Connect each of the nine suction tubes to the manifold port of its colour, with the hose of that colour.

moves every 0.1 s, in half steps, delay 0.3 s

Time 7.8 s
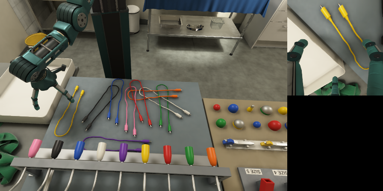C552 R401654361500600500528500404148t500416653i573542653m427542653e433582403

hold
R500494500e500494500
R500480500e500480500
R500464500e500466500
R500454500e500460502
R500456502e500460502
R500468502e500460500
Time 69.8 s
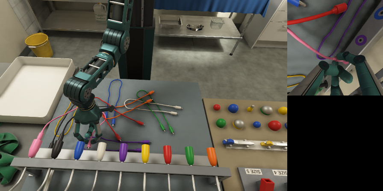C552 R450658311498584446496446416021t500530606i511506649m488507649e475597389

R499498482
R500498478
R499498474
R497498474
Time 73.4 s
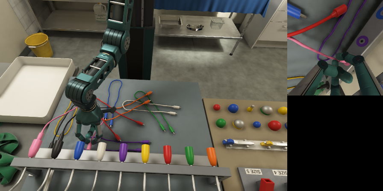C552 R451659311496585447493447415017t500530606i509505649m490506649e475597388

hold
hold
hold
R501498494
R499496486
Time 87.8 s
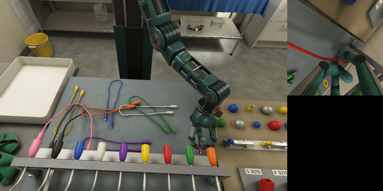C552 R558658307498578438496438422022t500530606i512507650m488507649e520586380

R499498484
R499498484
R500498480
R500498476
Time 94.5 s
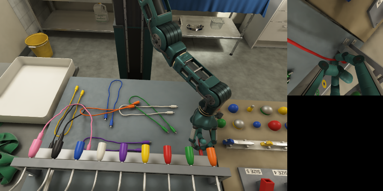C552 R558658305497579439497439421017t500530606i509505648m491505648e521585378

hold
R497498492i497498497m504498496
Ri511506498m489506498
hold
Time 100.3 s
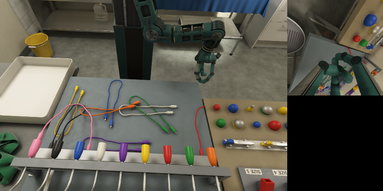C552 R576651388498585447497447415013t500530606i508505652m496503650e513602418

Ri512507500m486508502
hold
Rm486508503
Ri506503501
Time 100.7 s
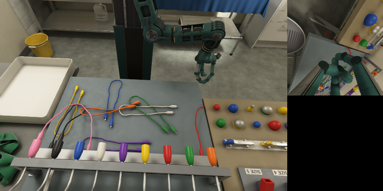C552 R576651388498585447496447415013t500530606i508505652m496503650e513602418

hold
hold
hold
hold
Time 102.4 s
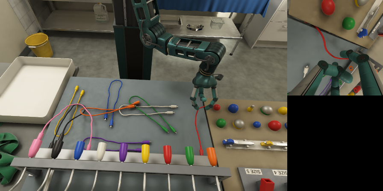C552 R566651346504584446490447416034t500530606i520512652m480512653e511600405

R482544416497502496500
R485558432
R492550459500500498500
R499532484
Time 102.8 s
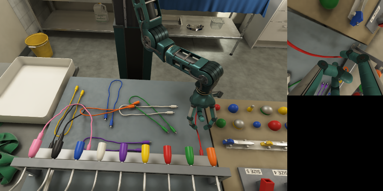C552 R561655325506583445485446417034t500530606i520512652m480512653e513596394

R499514496
hold
R500500502
Rt500500501
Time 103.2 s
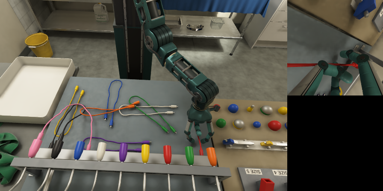C552 R560664317507583445485446417034t500530606i520512652m480512653e515592386

hold
hold
Ri495497500m517490495
Rm522487487
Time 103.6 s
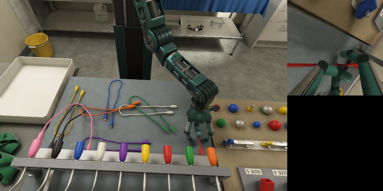C552 R560664317507583445485446417034t500530607i520512652m480512653e515592386

Rm522487486
Rm516491487
hold
hold
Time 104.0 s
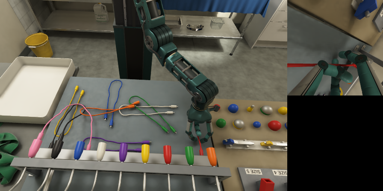C552 R560664317507583445485446417019t500530607i516509653m496502645e515592386

hold
Rt500500499
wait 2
R505500515501502492500
R510500533501506482500
R515500548502506477500
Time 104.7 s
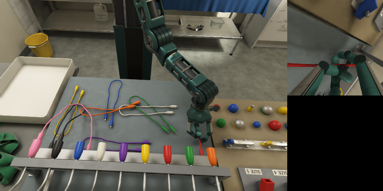C552 R560665317507583445485446417021t500530606i515509652m507496637e515592386

R520498555504506475500
R523500557502506475500
R523500557502504477500
R525502558502500479500
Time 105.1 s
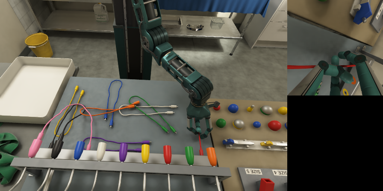C552 R562665323514583446476449417021t500530606i515509652m507496637e511596392

R527500558503500483500
R529496558502498487500
R531492555502496489500
R531488555502496491500
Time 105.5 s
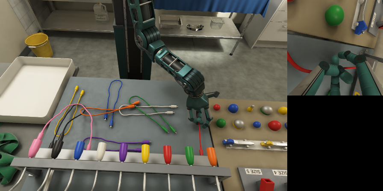C552 R567664335527580447466456417020t500530605i515509652m506497638e505601402

R532484551503496493500
R532484551503494495500
R530484551501494496500
R527488556502494498500t500500501
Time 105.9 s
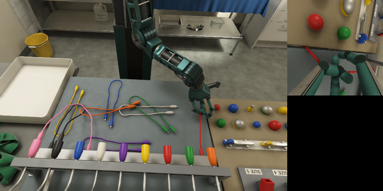C552 R574663346534579449464461415020t500530605i515509652m506496637e502603408

R523490561502494498500
R520492565500494500500
R516494566498496500500t500500499
R514494563
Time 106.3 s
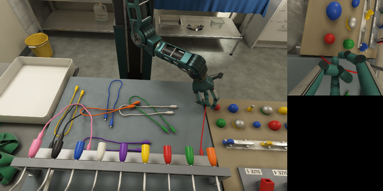C552 R580660357538579452466463413017t500530606i515509652m502499641e501604412

R509494561
R507494560t500500501
R507492560
R504492556
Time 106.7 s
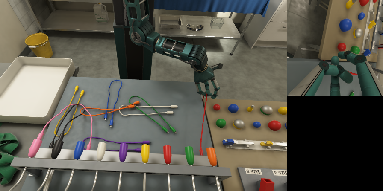C552 R584658371540578453469463412019t500530606i515509652m505497638e499605416

R502492544
R502496524
hold
hold
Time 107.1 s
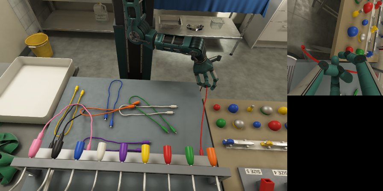C552 R585657383540578453469463412020t500530607i515509652m506496637e496605420

Rt500499500
R500498502
Rt500499501
hold
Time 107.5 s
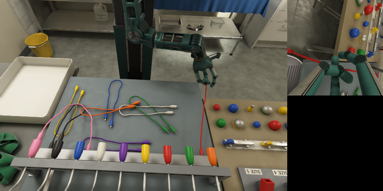C552 R586656386540578453469464412020t500530606i515509652m506496637e495605421

hold
hold
hold
hold
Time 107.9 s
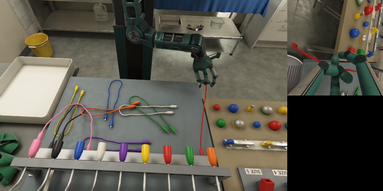C552 R586656386540578453469463412020t500530606i515509652m506496637e495605421

hold
hold
Rt500499500
hold
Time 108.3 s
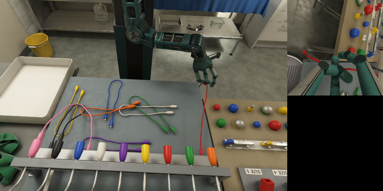C552 R586656386540578453469463412020t500530606i515509652m507496637e495605421

hold
Rt500500501
hold
hold
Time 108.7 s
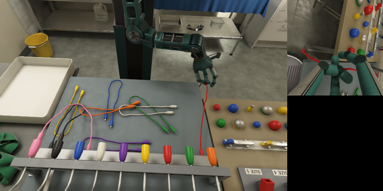C552 R586656386540578453469463412020t500529605i515509652m507496637e495605421

R500496500t500500501
R501478496496500503500
R502458489491502504500
R501440484487504506500
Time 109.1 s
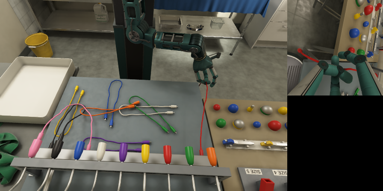C552 R586656386540578453469463412020t500529606i515509652m507496637e495605421

R498428480485504509500t500499500
R494422477483506509500
R490424477479506510500t500500501
R478428480476506511500
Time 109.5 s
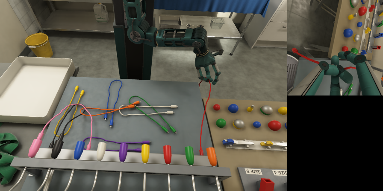C552 R586648384538577448469457415020t500530606i515509652m507496637e497605420

R468432481476506513500
R452444484476506513500
R438458483476504511500
R428470483477502510500
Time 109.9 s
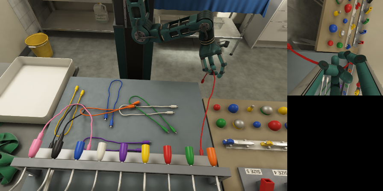C552 R583631378530570435469443424020t500529606i515509652m507496637e501605419

R423476482481502510500
R423484482485504509500
R423492482487504508500t500499500
R422500484491502508500
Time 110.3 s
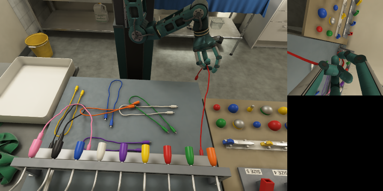C552 R570621374523560424473429436020t500530606i515509652m507496637e496605421

R422506486495502507500
R421512490495502507500t500500501
R422516494495502507500
R429526501497500507500
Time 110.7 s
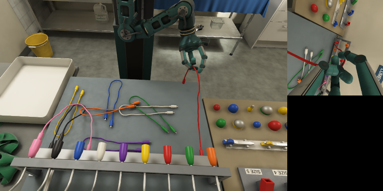C552 R553619370518554418476422443020t500529605i515509652m507496637e483605425

R440540507501500506500t500500501
R461556511513494504500
R486568511525488502500
R508568509529484501500
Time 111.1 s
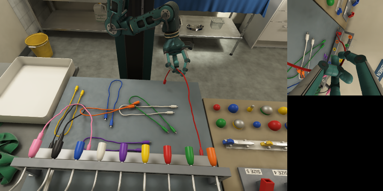C552 R536622369515553417480419445021t500530605i515509652m508496636e468603432

R528558507527478501500
R550544509522474500500
R565536510518474501500
R565536512518472501500
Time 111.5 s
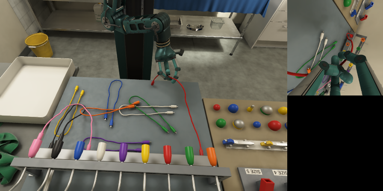C552 R532636371520565427486428432021t500530605i515509652m507496637e466601439

R559540513519470503500
R549548513518472509500
R541556513517474515500
R530560511516476519500
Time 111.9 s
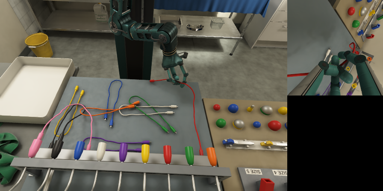C552 R545646374533575443501439421021t500530606i515509652m507496637e475604433

R522556510512480520500
R514540508509486515500
R507524505506492509500
hold
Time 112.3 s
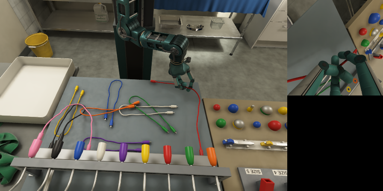C552 R554658377535585460524451416020t500530606i515509652m507496637e485606425

hold
R498500500
hold
hold
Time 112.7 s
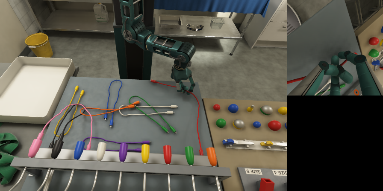C552 R556664378530589466533457416020t500530606i515509652m507496637e490606421

Ri505503500m493504509
Rm479512514
Rm481511511
Rm478513511
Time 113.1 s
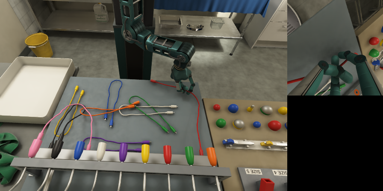C552 R556665378530589466533457416021t500530606i515509652m507496636e490606421

Rt500500499m478513507
Rm478513505
Rt500500501m481511502
Rt500500501m481511500
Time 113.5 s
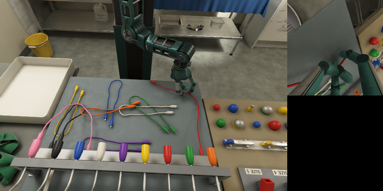C552 R556664378531589466533457416028t500529606i520511652m487507650e490606421

Rm481511499
Rm482511497
Rm486508497
hold
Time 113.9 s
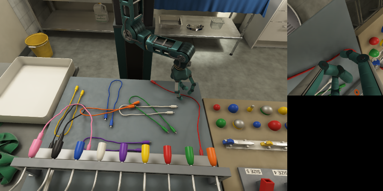C552 R556664378530589466533457416047t500530606i520512652m463521656e490606421

Rm510494499
Rm523487500
Rm521488501
Rm518490501
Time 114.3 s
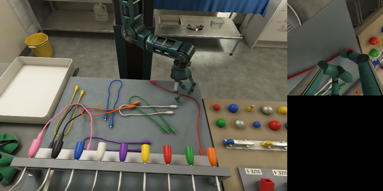C552 R556664378530589466533457416061t500530606i520512652m444532653e490606421

Rm517490499
hold
hold
hold
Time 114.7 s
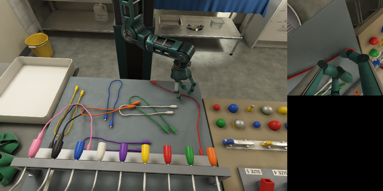C552 R556664378530589466533457416045t500530606i520512652m466520653e490606421

hold
hold
R484472499494490499500
R462446493487478498500
R430446484483462495500
